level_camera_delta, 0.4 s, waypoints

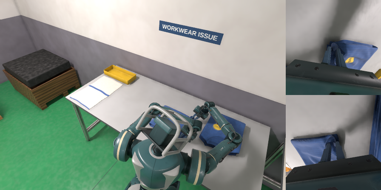R 444 1067 929, -30 93 22, 75 37 -55, 16. L 303 1064 731, -29 94 21, -77 -35 54, 16. Base. Camera 1923, 0 66 75, 100 0 0

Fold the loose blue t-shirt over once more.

R512441492482500476500 L511441493484500476500 B500500500
